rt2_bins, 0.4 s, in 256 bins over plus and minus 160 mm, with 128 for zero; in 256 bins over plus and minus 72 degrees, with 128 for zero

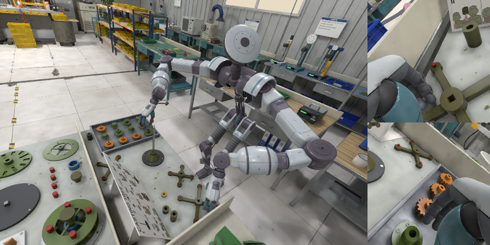R 668 -256 849, 1 0 -100, 98 18 1, 40, tips 21 28 153, 33 88 155, 9 88 154. L 653 447 785, -1 -1 -100, -71 -71 1, 31, tips 22 -32 153, 33 -83 155, 9 -84 155. Base. Camera 1133 719 1643, -53 -63 -57, -81 57 12

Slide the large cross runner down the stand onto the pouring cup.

0 128 128 128 128 128 128 170 128 128 128 128 128 128 128 128 128 128 128 126 128 128 128 189 128 127 128 128 128 128 128 129 128 128 128 128
